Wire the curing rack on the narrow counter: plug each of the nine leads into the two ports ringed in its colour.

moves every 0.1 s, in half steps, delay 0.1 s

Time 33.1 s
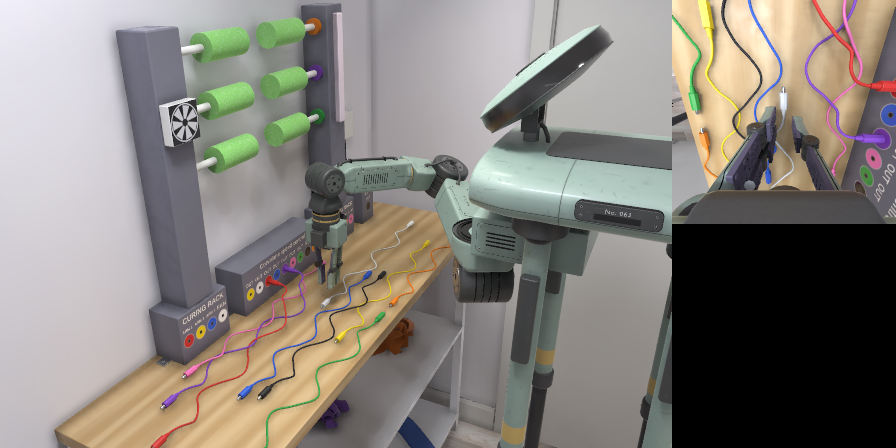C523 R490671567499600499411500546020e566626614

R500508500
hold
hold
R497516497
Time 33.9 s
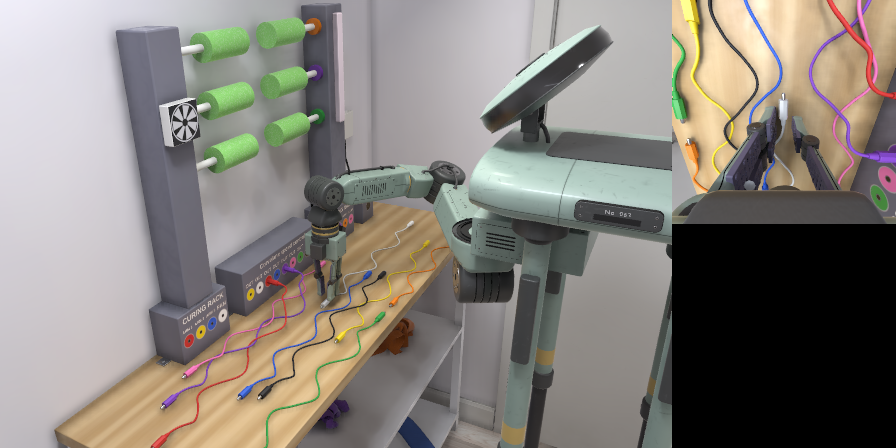C523 R490678566499600499411500546020e565630615

R500522500e506504503
R500512500
hold
hold
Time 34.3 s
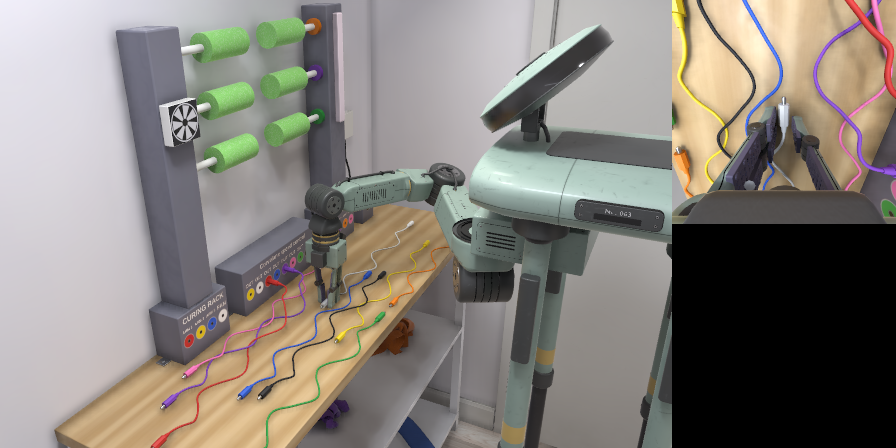C523 R490682566499600499411500546020e566632616

R500500500500500500480
hold
hold
hold
hold
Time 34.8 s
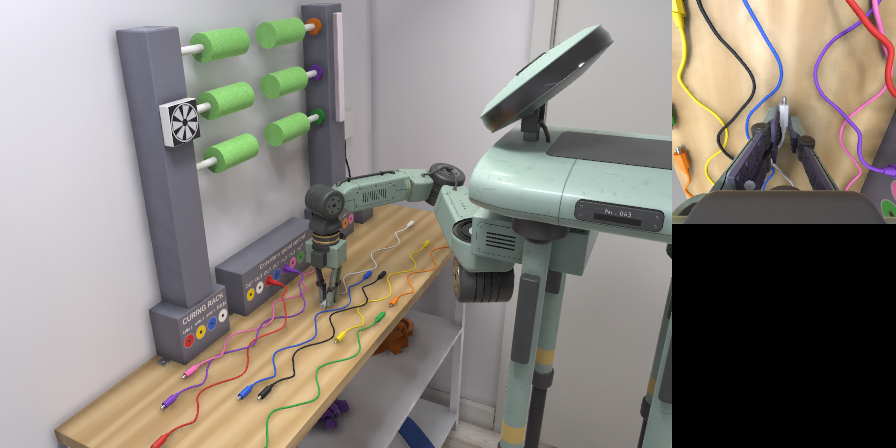C523 R490682566499600499411500546012e566632616

hold
hold
hold
R500478500
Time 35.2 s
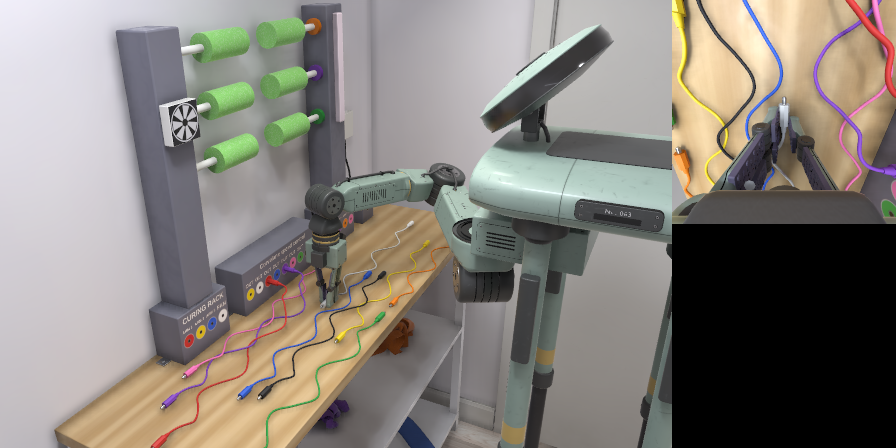C523 R490682566499600499411500546011e566632616

R500452500500502500500
R497426500500512500500
R493412499500524500500e497446486
R489428495500532500500e491446483
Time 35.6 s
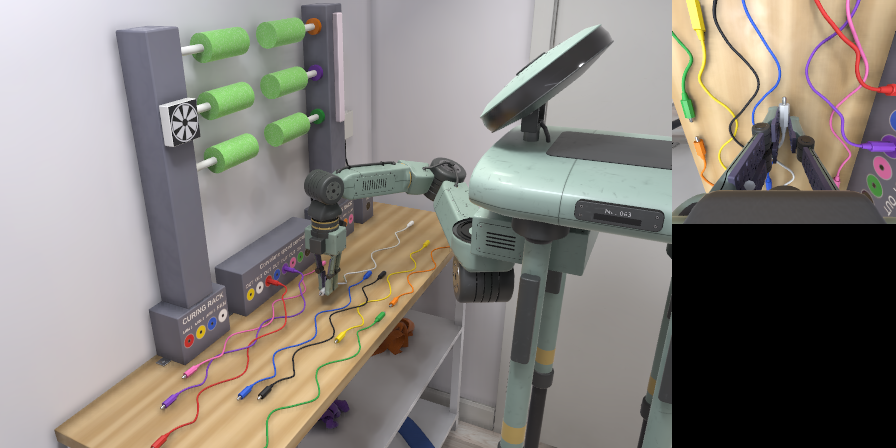C523 R490672566499600499414500551011e566628615

R483452492500538500500e487454485
R479480491499540499500e484468488
R474492492500540500500e484472488
R476500491500540500500e484476488
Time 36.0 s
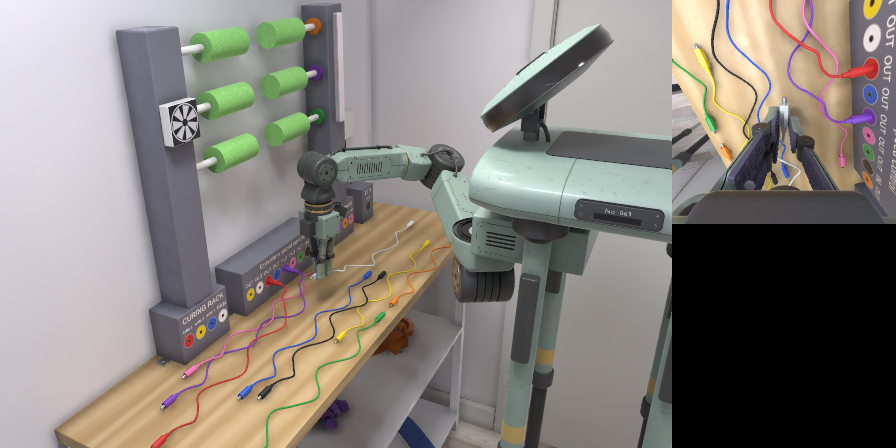C523 R486663565499600499430500572011e563618612

R476500491500540500500e484474488
R479500491499540501500e481488493
R476500491499540501500e472510501
R477502492500540500500e472512501
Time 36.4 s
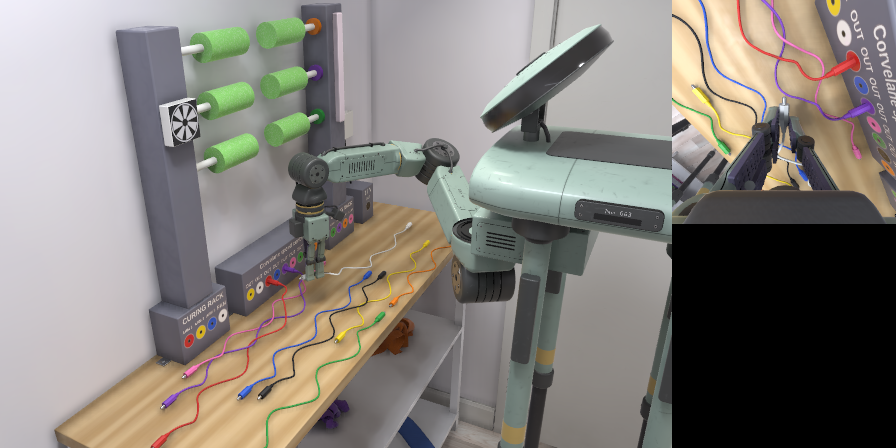C523 R481663563499600499453500588011e559614609

R476502491500540500500e476496494
R477500489501540501500e479490491
R477498489500540500500e472510498
R477500492500540500500e470510496
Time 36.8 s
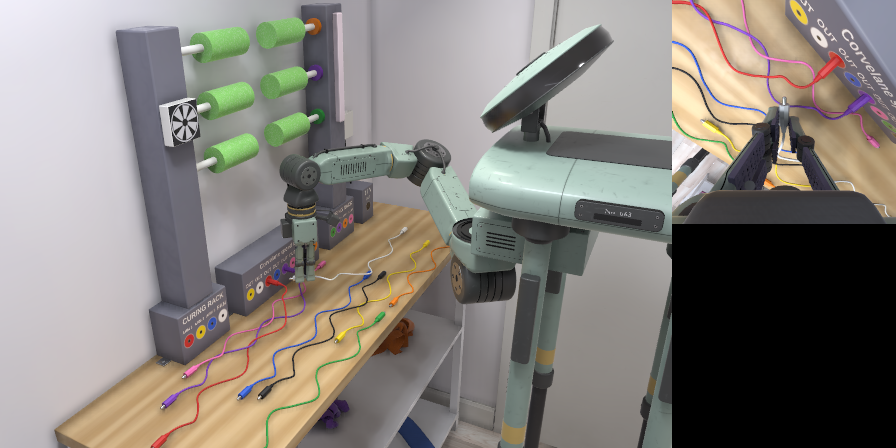C523 R476663561498600500480500598011e554614609

R476500491500540500500
R476500491500540500500
R477498489499540501500e477498492
R477500492499540501500e473512496
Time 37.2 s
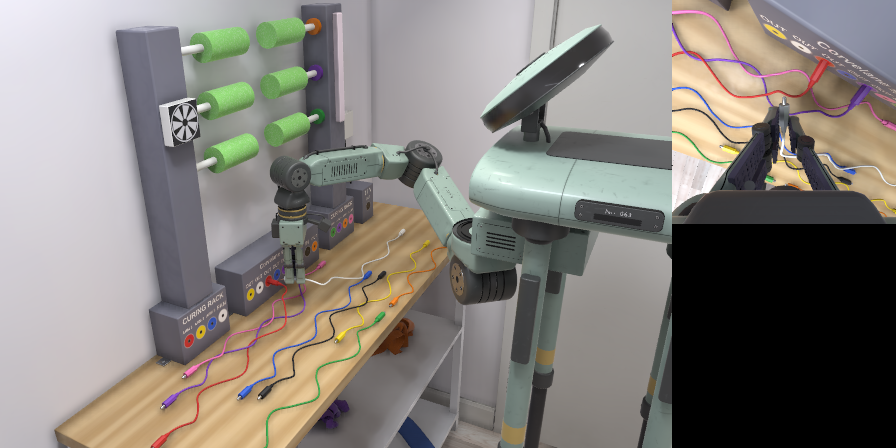C523 R471663559499600500508500600011e548614607

R477502492500540500500e473506494
R472510495500540500500
R466520501500538500500
R463532509500530500500
